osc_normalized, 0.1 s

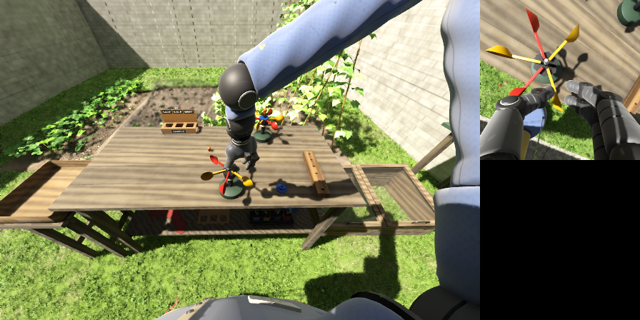R 585 -34 1040, 28 -3 -96, 41 -90 15, 19, tips 0 -22 177, 15 20 178, -15 19 178. Base. Camera 138 -7 1509, 72 -3 -70, -5 -100 0

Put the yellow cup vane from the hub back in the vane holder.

[-0.010, 0.000, -0.048, -0.004, -0.001, 0.110, 0.75, 0.000, 0.000, 0.000, 0.000, 0.000, 0.000, 0.000, 0.000, 0.000, 0.000, 0.000, 0.000]
